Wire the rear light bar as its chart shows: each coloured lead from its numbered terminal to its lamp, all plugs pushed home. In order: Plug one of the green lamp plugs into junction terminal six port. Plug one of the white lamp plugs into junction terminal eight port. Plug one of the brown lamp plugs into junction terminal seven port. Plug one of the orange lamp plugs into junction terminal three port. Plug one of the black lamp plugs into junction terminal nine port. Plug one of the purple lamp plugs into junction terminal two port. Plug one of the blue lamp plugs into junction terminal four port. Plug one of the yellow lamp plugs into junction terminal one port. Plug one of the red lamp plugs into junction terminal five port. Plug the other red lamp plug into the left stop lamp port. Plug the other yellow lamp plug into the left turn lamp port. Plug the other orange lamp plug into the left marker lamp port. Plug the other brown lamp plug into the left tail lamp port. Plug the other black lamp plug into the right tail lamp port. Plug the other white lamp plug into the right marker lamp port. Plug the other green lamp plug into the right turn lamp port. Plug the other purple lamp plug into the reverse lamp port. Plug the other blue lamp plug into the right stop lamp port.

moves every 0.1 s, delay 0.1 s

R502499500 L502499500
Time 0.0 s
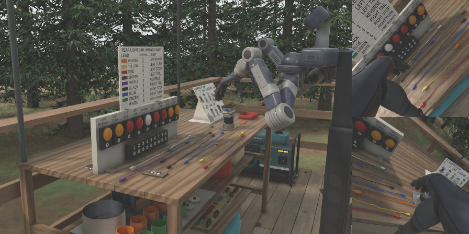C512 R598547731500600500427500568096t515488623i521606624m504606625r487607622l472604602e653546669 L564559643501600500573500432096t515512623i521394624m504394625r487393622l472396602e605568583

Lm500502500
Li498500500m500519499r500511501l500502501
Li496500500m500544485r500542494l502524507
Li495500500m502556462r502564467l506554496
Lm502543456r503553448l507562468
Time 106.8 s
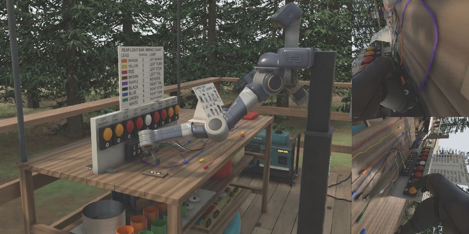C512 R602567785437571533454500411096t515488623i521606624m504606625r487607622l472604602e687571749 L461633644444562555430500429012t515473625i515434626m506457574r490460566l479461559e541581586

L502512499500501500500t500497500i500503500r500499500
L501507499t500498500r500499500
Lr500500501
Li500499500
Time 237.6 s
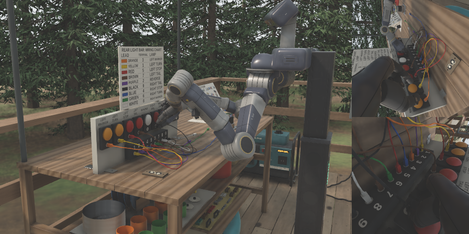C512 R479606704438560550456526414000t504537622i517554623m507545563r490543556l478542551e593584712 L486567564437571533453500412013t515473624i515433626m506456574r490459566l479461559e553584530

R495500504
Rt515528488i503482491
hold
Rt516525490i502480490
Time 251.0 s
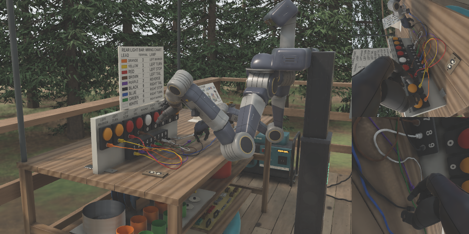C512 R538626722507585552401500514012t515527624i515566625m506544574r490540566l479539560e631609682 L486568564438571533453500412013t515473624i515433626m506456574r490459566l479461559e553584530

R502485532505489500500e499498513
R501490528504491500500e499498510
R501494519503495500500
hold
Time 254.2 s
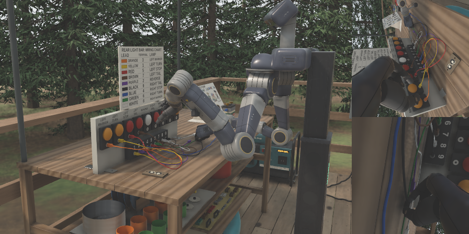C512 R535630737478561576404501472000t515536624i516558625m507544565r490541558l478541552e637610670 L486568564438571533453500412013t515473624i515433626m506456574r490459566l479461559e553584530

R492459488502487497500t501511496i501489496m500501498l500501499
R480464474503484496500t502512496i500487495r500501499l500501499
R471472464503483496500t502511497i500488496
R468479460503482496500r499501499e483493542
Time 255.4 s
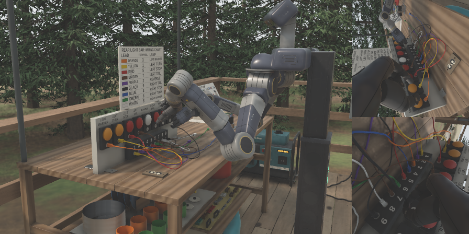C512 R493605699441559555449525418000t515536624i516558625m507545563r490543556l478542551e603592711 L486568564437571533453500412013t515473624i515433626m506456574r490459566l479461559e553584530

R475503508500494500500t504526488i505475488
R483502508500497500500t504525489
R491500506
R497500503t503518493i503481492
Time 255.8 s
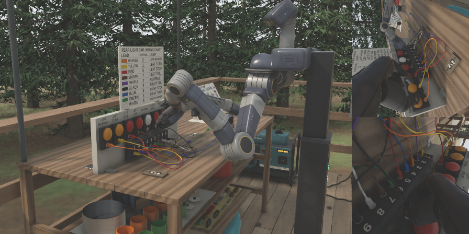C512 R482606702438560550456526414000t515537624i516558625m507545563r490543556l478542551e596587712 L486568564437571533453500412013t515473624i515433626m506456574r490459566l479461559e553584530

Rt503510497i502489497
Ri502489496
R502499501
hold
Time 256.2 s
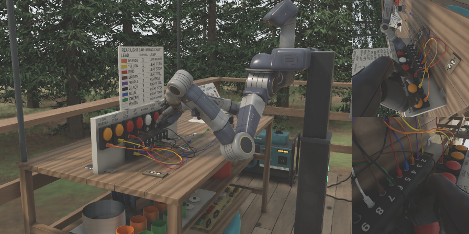C512 R482606702438560550456526414001t516535624i516558625m507545563r490543556l478542551e596587712 L486568564438571533453500412013t515473624i515433626m506456574r490459566l479461559e553584530

hold
R500499501
R499498503500500501500
R498498503t501512496
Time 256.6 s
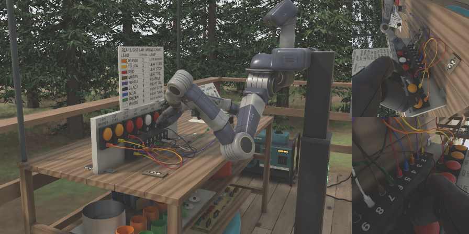C512 R482606702437560550456526414001t516535624i516558625m507545563r490543556l478542551e596586712 L486568564438571533453500412013t515473624i515433626m506456574r490459566l479461559e553584530

R497498503
R496499503
R496499503
R498498502
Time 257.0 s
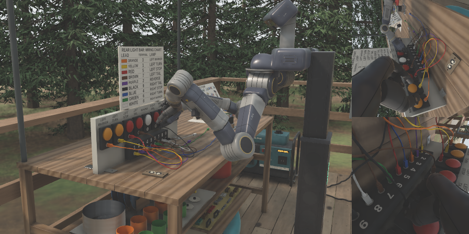C512 R480606703437559550456526414001t516535624i516558625m507545563r490543556l478542551e594585712 L486568564438571533453500412013t515473624i515433626m506456574r490459566l479461559e553584530

R500497501
R501497502
R502499503
R502501503
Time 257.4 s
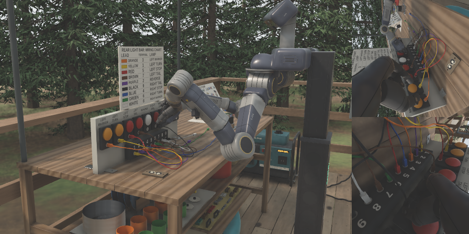C512 R479605704437559550456526414001t516535624i516558625m507545563r490543556l478542551e594585713 L486568564437571533453500412013t515473624i515433626m506456574r490459566l479461559e553584530

R502502502
R501502501
R500502500t501512496
R500501498t501513496i502488496
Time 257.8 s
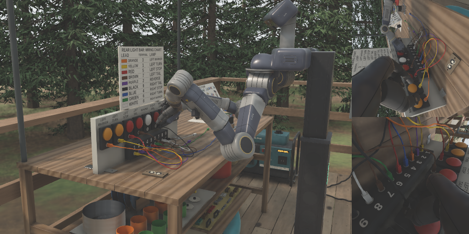C512 R479606704437559550456526414001t516535624i516558625m507545563r490543556l478542551e594585712 L486568564437571533453500412013t515473624i515433626m506456574r490459566l479461559e553584530

R500500498t501516494i502485494
R500498498t501514495i502487495
R500496499t501512496i502489496
R501496500t500511496
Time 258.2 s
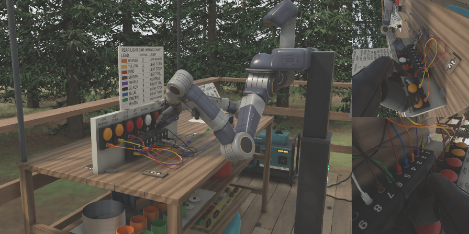C512 R479606703437559550456526414001t516536624i516559625m507545563r490543556l478542551e594585712 L486568564438571533453500412013t515473624i515433626m506456574r490459566l479461559e553584530

R502497501
R501499502
R501501502
hold
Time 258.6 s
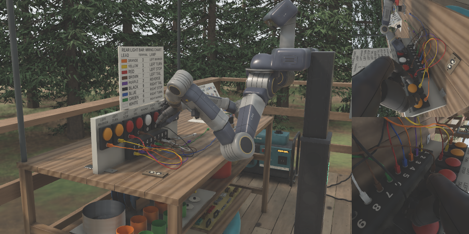C512 R479605703437559550456526414001t516536624i516559625m507545563r490543556l478542551e594585712 L486568564438571533453500412013t515473624i515433626m506456574r490459566l479461559e553584530

Rt500514495i502486495
Rt500512496i502489496
Rt500513496i502488496
Rt501518494i503483494
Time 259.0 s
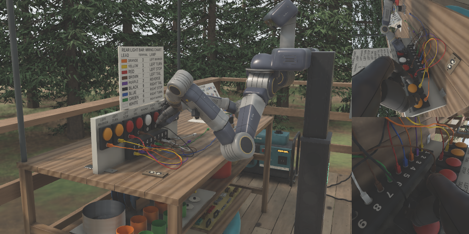C512 R479606704437559550456526414001t516536624i516559625m507545563r490543556l478542551e594585712 L486568564437571533453500412013t515473624i515433626m506456574r490459566l479461559e553584530

R500500502t501522491i503479491
Rt502524490i504476489
R499499503t502526488i505473487
R498499504t503527487i506472486
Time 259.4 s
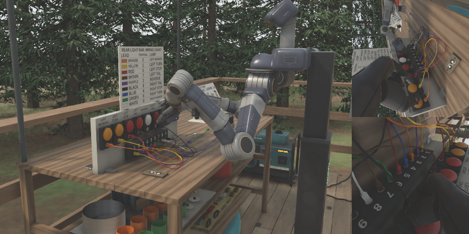C512 R479606704437559550456526414000t516537624i516559625m507545563r490543556l478542551e594585712 L486567564437571533453500412013t515473624i515433626m506456574r490459566l479461559e553584530

R497499505t502527487
R497499505
R497499505
hold
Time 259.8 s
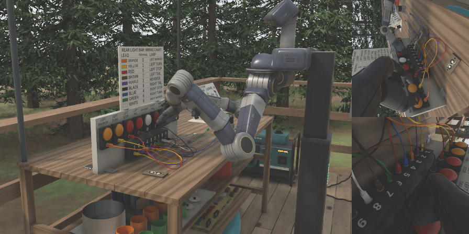C512 R478606704437560550456526414000t516538623i516559625m507545563r490543556l478542551e593584713 L486567564437571533453500412013t515473624i515433626m506456574r490459566l479461559e553584530

hold
R498499505
R498499506
R497499507
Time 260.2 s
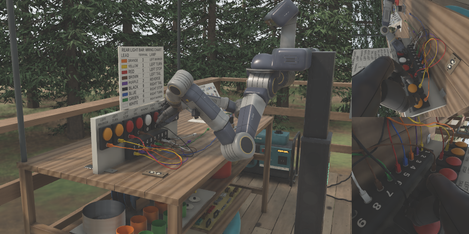C512 R478605704437560550456526414000t516538623i516559625m507545563r490543556l478542551e593584713 L486567564437571533453500412013t515473624i515433626m506456574r490459566l479461559e553584530

R496499508
R495499508
R495499508
R494500509
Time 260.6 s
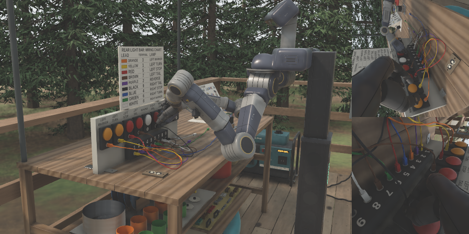C512 R477605705437560550456526414000t516538623i516559625m507545563r490543556l478542551e592583713 L486567564437571533453500412013t515473624i515433626m506456574r490459566l479461559e553584530

R494500509t501526488i506471486
hold
Rt502527487i505472486
hold
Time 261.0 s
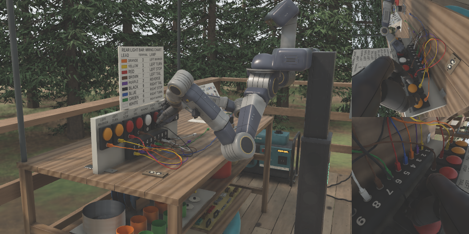C512 R477605705437560549457526414000t517537623i517558625m507545563r490543556l478542551e592583713 L486567564437571533453500412013t515473624i515433626m506456574r490459566l479461559e553584530

hold
R499499504t500514495i501485494
R502500501t499500500i499500500
R503500500t499498500i499501500
Rt500498500i500503500
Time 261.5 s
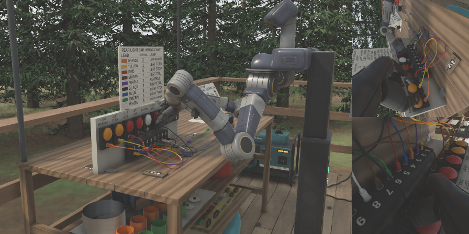C512 R477605705437559550456526414003t516535624i516561625m507545563r490543556l478542551e593584713 L486568564438571533453500412013t515473624i515433626m506456574r490459566l479461559e553584530

Rt500497500i500503500
Rt500494500i500505500m500500502r500499502l500499501
Rt499494501i499505500m500497504r500500504l501497503
Rt499495501i499503500m500500505r500499505l500499504
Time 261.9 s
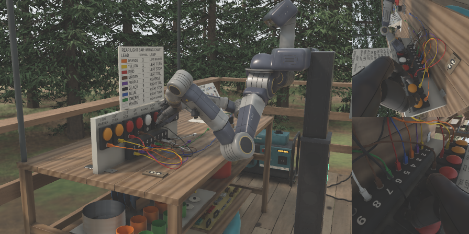C512 R477605705437559550456526414009t516530624i516565625m507544564r490542558l478541552e593584713 L486567564437571533453500412013t515473624i515433626m506456574r490459566l479461559e553584530

Rm500500506r500497505l501499503
Rm500500505r500497504l501499506
Rm500500502r500499504
R502499499m500500502
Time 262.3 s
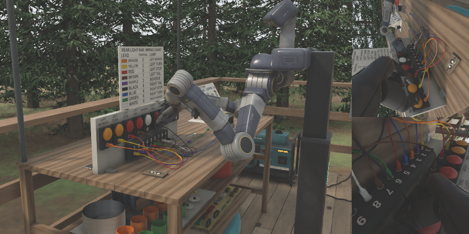C512 R477605705437559550456526414012t515528625i515567625m507543570r490540564l479539558e593584713 L486568564438571533453500412013t515473624i515433626m506456574r490459566l479461559e553584530

Rm500500502r500500502
Rm500499503
Rm499500502r500500501
Rm499500502
R502499500
R504498500
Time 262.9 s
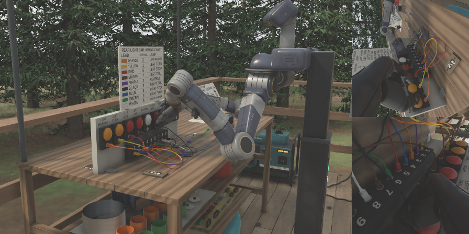C512 R478605705437559550456526414012t515528625i515567625m506543573r490540566l479539559e593584713 L486568564438571533453500412013t515473624i515433626m506456574r490459566l479461559e553584530

R508494498
R513488495
R518486492500503499500
R524486488500509499500
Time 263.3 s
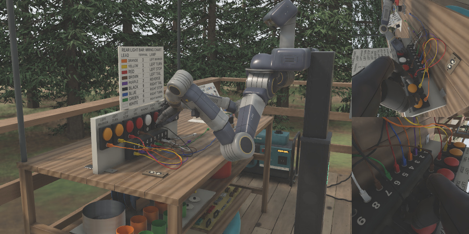C512 R482601703438560551454526415012t515528625i515567625m506543574r490540566l479539559e595585713 L486568564438571533453500412013t515473624i515433626m506456574r490459566l479461559e553584530

R532489496500515499500
R540492513499520498500
R543496529498523498500
R540499540498525498500e521511500
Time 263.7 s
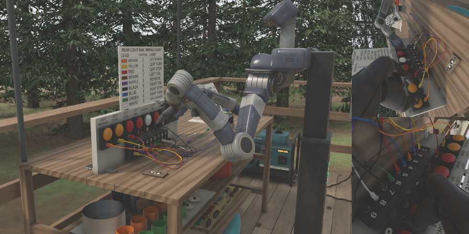C512 R496598705452561563437526427012t515528625i515567625m506543574r490540566l479539559e603592711 L486568564438571533453500412013t515473624i515433626m506456574r490459566l479461559e553584530

R536502544497526499500
R533503543496525500500
R532503541496525500500
R531503540495525501500
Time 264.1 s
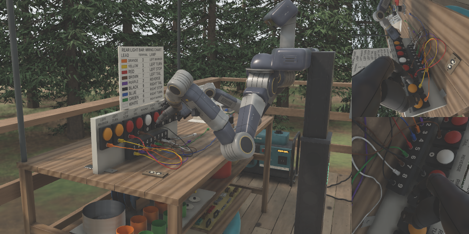C512 R513599723479565573414523454012t515528625i515567625m506543574r490540566l479539559e611596710 L486568564438571533453500412013t515473624i515433626m506456574r490459566l479461559e553584530

R529503539495525503500
R527504538496524503500
R523505538496524504500
R519509539496524505500
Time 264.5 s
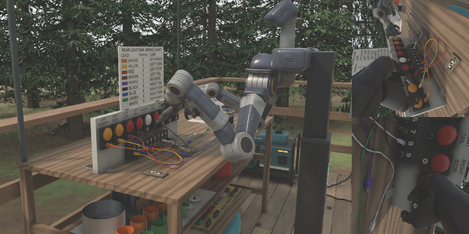C512 R527601742505571570402516491012t515528625i515567625m506543574r490540566l479539559e615598708 L486567564438571533453500412013t515473624i515433626m506456574r490459566l479461559e553584530

R514512538496524505500
R509514537497524505500e496496504
R504516536498524506500e493494506
R500519535498524506500
